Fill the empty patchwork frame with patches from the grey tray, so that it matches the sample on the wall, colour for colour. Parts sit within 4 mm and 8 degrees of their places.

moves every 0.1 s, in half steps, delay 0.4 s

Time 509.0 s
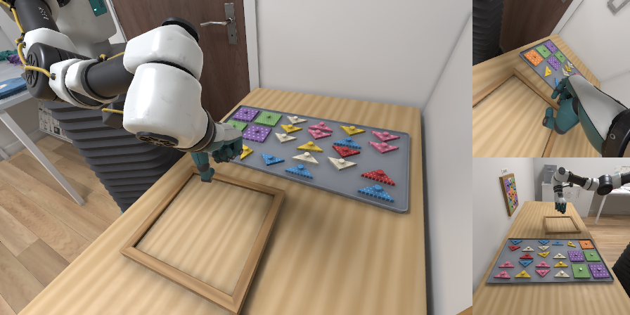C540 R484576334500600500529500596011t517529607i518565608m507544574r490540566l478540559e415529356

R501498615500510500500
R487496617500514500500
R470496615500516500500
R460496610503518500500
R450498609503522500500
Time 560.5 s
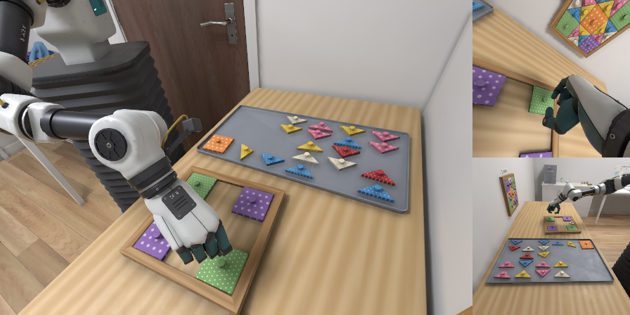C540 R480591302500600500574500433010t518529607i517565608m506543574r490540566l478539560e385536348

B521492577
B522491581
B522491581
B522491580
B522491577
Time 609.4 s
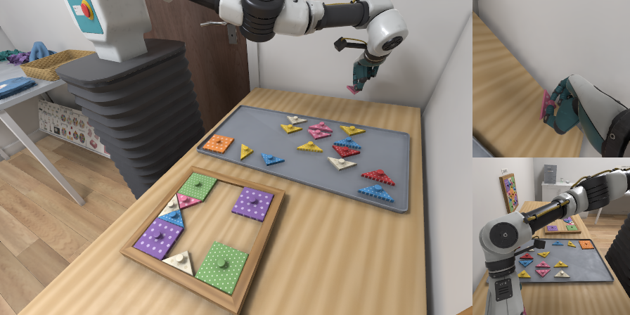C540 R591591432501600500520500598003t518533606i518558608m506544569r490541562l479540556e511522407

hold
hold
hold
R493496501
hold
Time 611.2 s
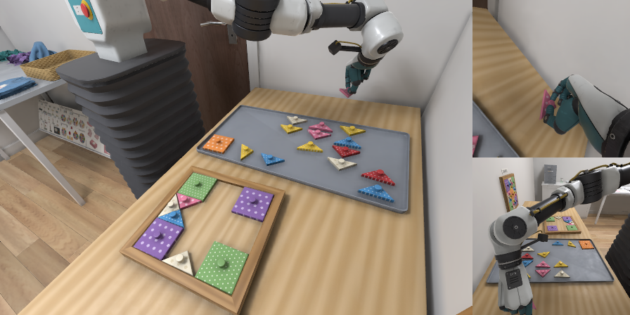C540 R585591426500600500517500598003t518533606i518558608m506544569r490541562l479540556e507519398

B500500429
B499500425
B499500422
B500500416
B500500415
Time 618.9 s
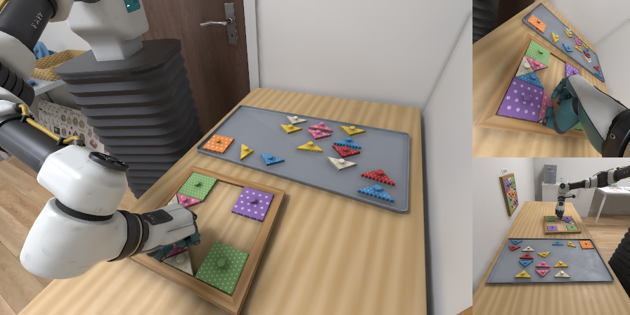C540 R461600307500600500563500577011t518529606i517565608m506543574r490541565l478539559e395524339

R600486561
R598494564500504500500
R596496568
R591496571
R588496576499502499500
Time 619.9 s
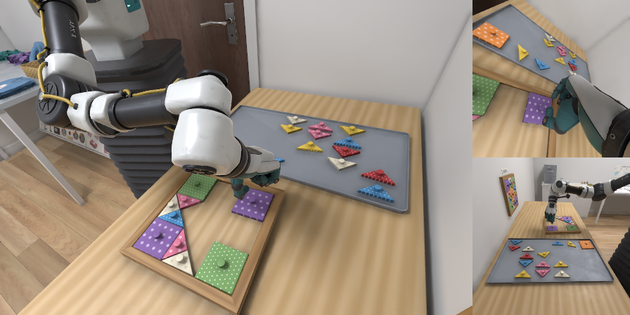C540 R501591333500600500565500576010t518529606i517565608m506543574r490540566l478539559e417542351

R561496598499502499500
R557496602499502499500
R549496603
R547496606500502500500
R542496607500502500500
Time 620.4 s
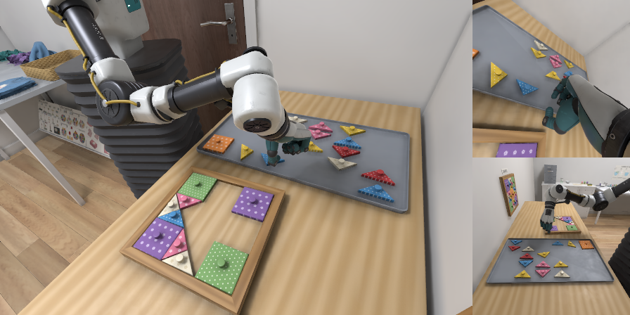C540 R520591355500600500567500574010t518529606i517565608m506543574r490540566l478539559e433551367

R537496610500504500500
R533496612
R527500612
R523506613499502499500
R517516607
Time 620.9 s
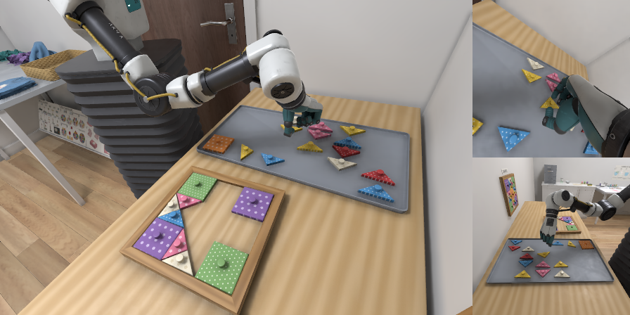C540 R533591382500600500568500573010t518529606i517565608m506543574r490540566l478539559e445556387

R511528591
R507536566
R503538542
R500526520
R499512507
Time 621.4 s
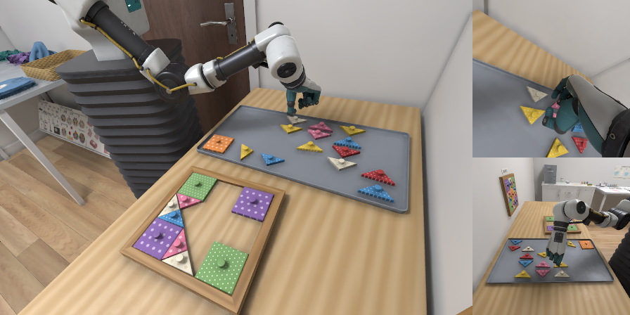C540 R539593409500600500570500572010t518529606i517565608m506543574r490540566l478539559e450559409

hold
hold
R499510501
R499522501
R497528500
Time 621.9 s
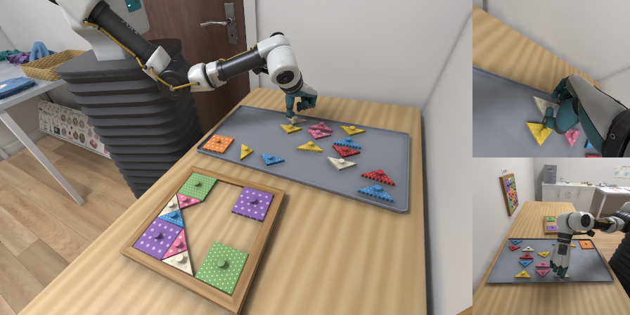C540 R540601416500600500570500572010t518529606i517565608m506543574r490540566l478539559e449559417

R497520500
R497510500
R499502501
hold
Rt500505500i501495500
hold
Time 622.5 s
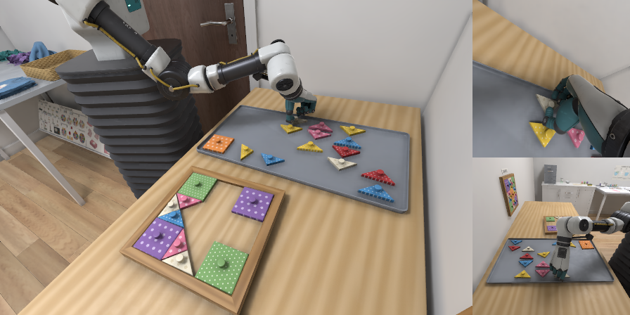C540 R540606416500600500570500572010t518529606i517565608m506543574r490540566l478539559e449560416

Ri501495500
Ri500495500
Rt500499500i499500500
Rt500498499i500499499m500500499r500500499l501500499
R499494501t500499499m500500497r500500498l501500498
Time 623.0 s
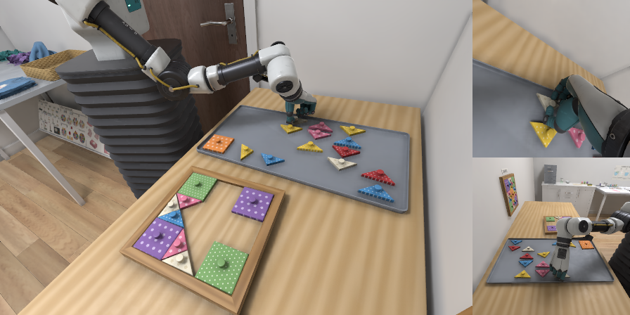C540 R540606416500600500570500572005t518533606i518562608m506543574r490540566l478539559e449560416

R499476501t500501499i501497499r500500497l500500497
R497456500500502500500m500500497
R493442490500504500500r499501498
R486440475500510500500t500501500
R476446445500520500500
R466458424500530500500
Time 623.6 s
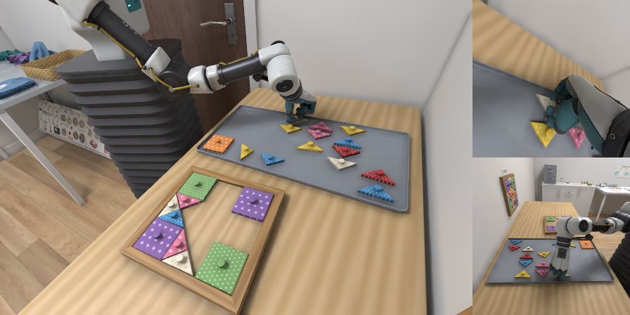C540 R540605416500600500570500572004t518532606i519559607m506543571r491540564l479539557e449560416

R460474409500536500500t500501500m500500499
R459488411501538501500
R459496408500538500500
R460496409500538500500
R460496409499538501500
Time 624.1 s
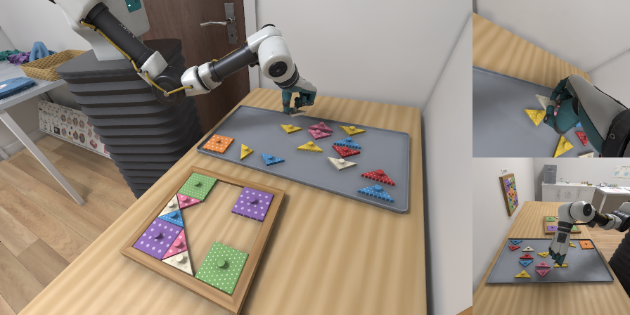C540 R536592406501600500579500562003t518533606i519559607m506543570r490541562l478539556e445562411

R460496409499538501500
R459496408500538500500
R458498409500538500500
R458496409500538500500
R460496409497538500500
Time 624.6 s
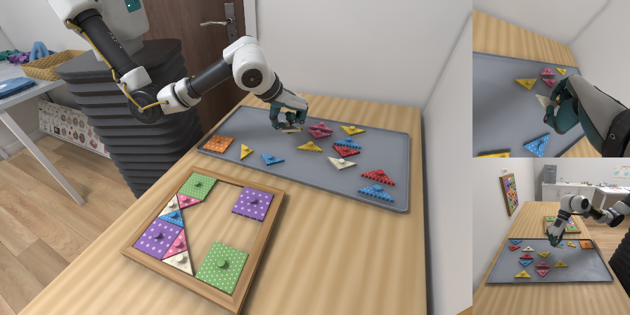C540 R526591382500600500595500532003t518533606i519559608m506543569r490541562l478539556e432567395

R459496408497538500500
R460498409500538500500
R460498409500538500500
R459496408500540500500
R458496409497538500500
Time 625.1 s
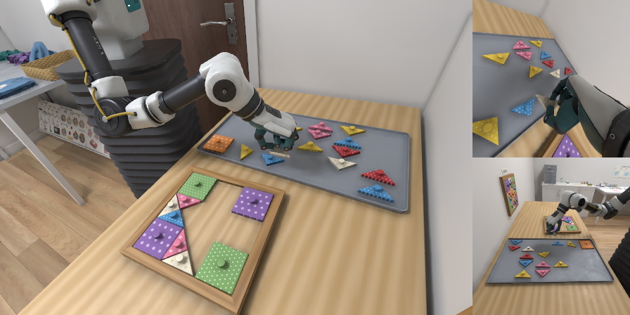C540 R516591359500600500600500499003t518533606i519559608m506543569r490541562l478539556e417564377

R460496409497538500500
R460502409500538500500
R462508411500536500500
R463520421499532501500
R472528435497524500500
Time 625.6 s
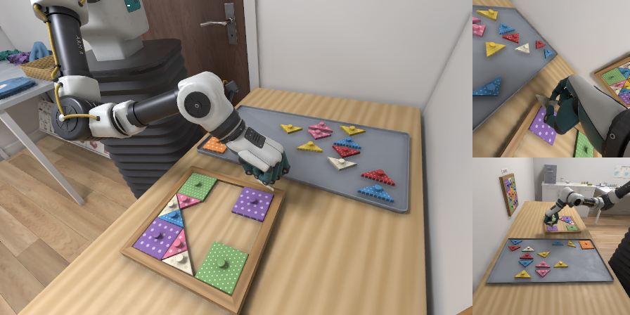C540 R506591335500600500594500466003t518533606i519559608m506543569r490541562l478539556e406556362

R480534458
R489532477500504500500
R493520493
hold
hold
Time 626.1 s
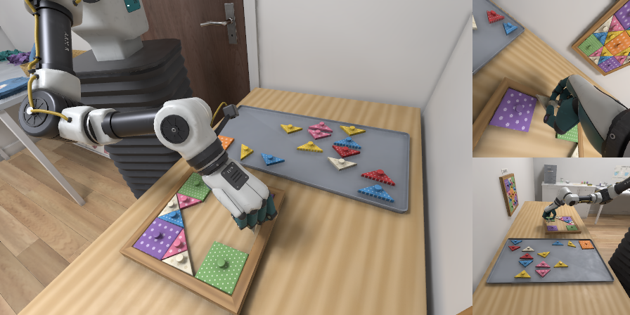C540 R497595314500600500581500441003t518533606i519559608m506543569r490541562l478539556e400549355

hold
R501498504499506499500
R501502507499514499500
R501508507
R500512506
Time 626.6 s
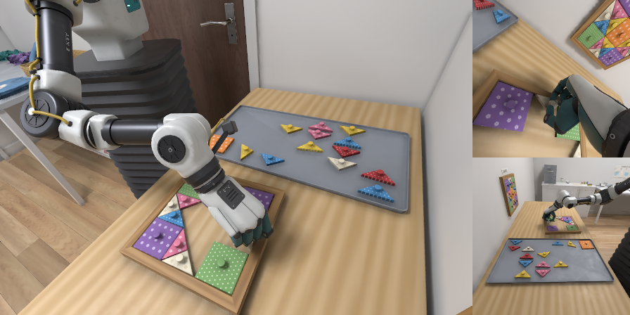C540 R495600311500600500580500439003t518533606i519559608m506543569r490541562l478539556e400550356

R499512501
R500508500
R500504500
R501500501
hold
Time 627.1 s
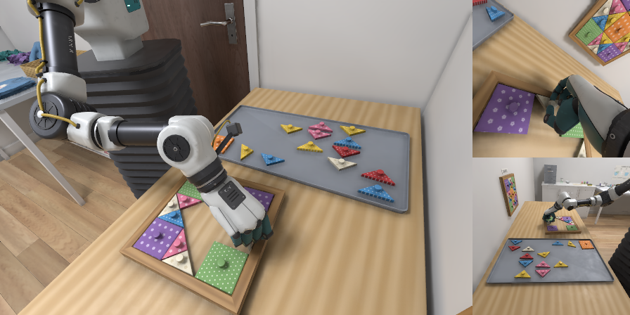C540 R495602311500600500576500435003t518533606i519559608m506543569r490541562l478539556e401553358

hold
hold
Ri500499500
Rt499500500i500499500
Rt500498500i500502500
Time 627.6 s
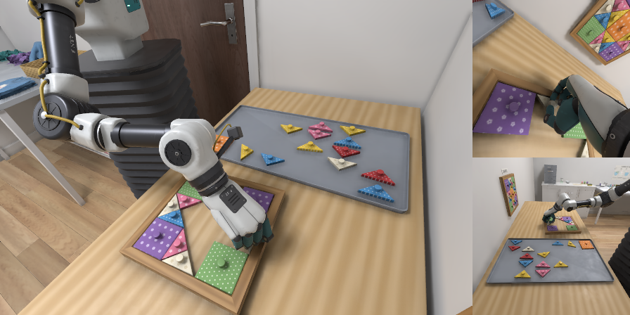C540 R496604311500600500576500435003t518533606i519559608m506543569r490541562l478539556e402553359

Rt500495501i500504499
Ri499504500
Rt500498500i499504500m500500502r500500501l500500501
Rm500500503r500500502l500500502
Rm500500504
Rr500500502l501500502
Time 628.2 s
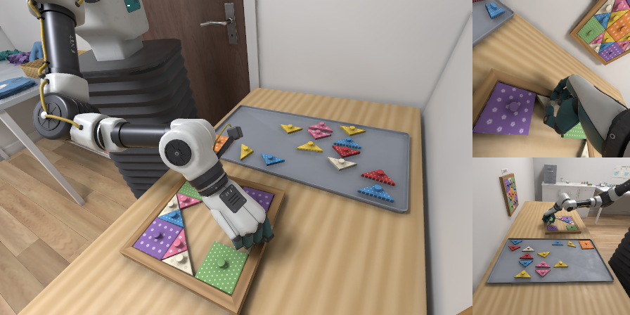C540 R496604311500600500576500435006t517531606i519561607m506543569r490541562l478539556e402553359

Rm500500502r500500502
R500486503
R500468503r500499501
R507452507
R518446518501498501500
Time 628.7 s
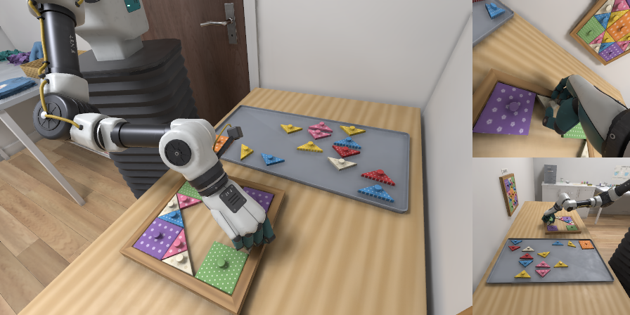C540 R496603311500600500576500435010t517529607i518565608m506543573r490541564l478539558e402553359

R541450535501492501500
R564462552500486500500
R579476562500484500500
R586488566500484500500
R586494569500482500500
